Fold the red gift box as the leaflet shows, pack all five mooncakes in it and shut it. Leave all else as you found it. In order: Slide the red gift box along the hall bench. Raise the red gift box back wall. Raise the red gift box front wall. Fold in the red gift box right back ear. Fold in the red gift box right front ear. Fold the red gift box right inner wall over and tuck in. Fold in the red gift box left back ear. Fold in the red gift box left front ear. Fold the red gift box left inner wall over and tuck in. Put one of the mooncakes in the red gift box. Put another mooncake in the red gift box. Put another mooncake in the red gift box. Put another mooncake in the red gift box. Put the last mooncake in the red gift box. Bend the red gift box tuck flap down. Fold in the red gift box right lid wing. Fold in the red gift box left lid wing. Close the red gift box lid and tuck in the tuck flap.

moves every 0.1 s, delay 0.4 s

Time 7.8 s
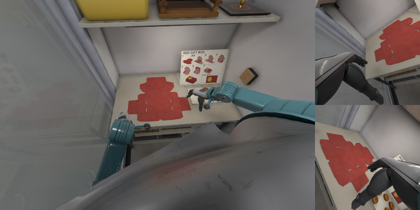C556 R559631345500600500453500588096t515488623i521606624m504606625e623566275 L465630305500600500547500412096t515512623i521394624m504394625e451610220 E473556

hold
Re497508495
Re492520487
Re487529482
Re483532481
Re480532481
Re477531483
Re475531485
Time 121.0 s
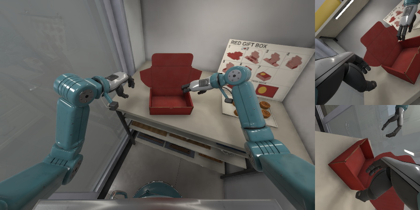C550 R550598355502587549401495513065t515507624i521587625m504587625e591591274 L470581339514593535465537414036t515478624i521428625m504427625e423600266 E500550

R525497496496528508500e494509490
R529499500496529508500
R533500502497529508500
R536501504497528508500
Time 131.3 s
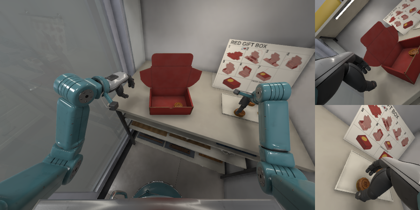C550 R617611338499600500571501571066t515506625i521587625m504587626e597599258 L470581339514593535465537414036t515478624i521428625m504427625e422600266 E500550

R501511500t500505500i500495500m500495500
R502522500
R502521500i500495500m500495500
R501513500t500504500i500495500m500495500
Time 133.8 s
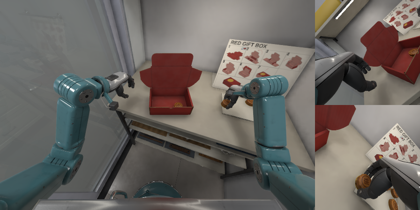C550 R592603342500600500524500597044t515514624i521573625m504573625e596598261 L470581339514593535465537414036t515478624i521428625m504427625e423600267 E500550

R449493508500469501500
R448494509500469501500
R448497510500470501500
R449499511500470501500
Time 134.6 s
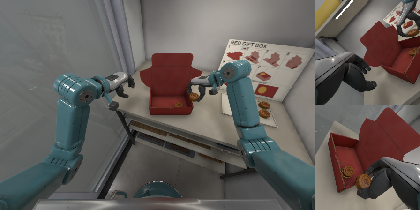C550 R547598349500600500439500579044t515514624i521573625m504573625e586592277 L470581339514593535465537414036t515478624i521428625m504427625e423600267 E500550

R494540525501478500500
R503542517501487500500
R505536508t501507500m500498500
R504524502
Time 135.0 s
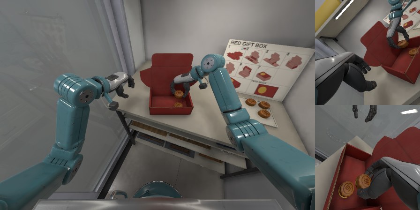C550 R530602357500600499411501545044t515514624i521573625m504573625e577584288 L470581339514593535465537414036t515478624i521428625m504427625e423600267 E500550

R502513500
R500505500
R500502500
hold
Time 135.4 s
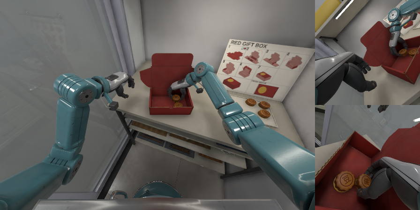C550 R530618363500600500405500530044t515514625i521573625m504573625e573579292 L470581339514593535465537414036t515478624i521428625m504427625e423600267 E500550

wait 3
R501501500
hold
hold
Rt501505500i499497500
Rt500502500i500499500m500499500
Rt500499500i500501500m500501500
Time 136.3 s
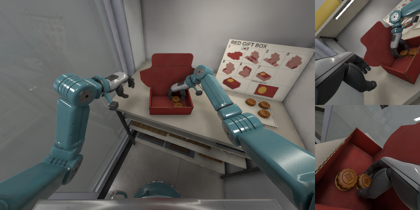C550 R531620363500600500405500530043t515514625i521573625m504573625e573580291 L470581339514593535465537414036t515478624i521428625m504427625e423600267 E500550

Rt500498500
Rt500498500i500502500m500502500
R500501500t500497500i500502500m500503500
Rt500495500i500507500m500507500
Rt500492500i500511500m500512500
Rt500496500
hold
R499496499
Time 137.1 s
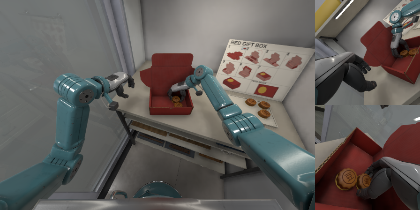C550 R531620363500600500405500530050t515511625i521576625m504576626e573580291 L470581339514593535465537414036t515478624i521428625m504427625e423600267 E500550

R497476496500502500500
R497455491500506500500
R501450484500513500500
R509459478500521500500
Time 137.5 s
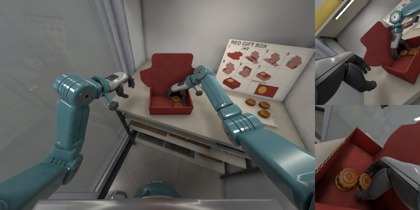C550 R531620363500600500405500530065t515506625i521586625m504586626e573580291 L470581339514593535465537414036t515478624i521428625m504427625e423600267 E500550

R525475481499526501500
R540488488499528501500
R552496496499528500500
R558500501500528500500
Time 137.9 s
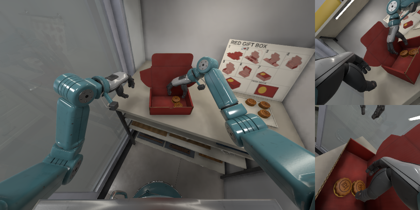C550 R531603358501600500410500543065t515506625i521586625m504587626e579583288 L470581339514593535465538414036t515478624i521428625m504427625e423600267 E500550

R560504504500528500500
R560506504500527500500
R560508503500527500500
R560509503500527499500
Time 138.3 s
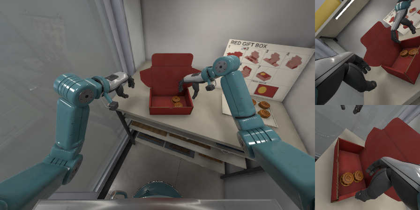C550 R545598354500600500431500572065t515506625i521586625m504587626e587586282 L470581339514593535465537414036t515478624i521428625m504427625e423600266 E500550

R560509503500527499500
R560509502500528500500
R560510502500528500500e507501491
R560510503500527499500
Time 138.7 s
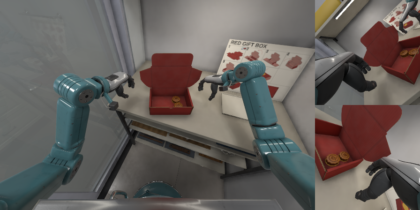C550 R571601355499600500465500594065t515506625i521586625m504587626e597588273 L470581339514593535465537414036t515478624i521428625m504427625e423600266 E500550

R559510503500527499500
R560509502500527499500
R560509503500527499500
R560509503500528499500
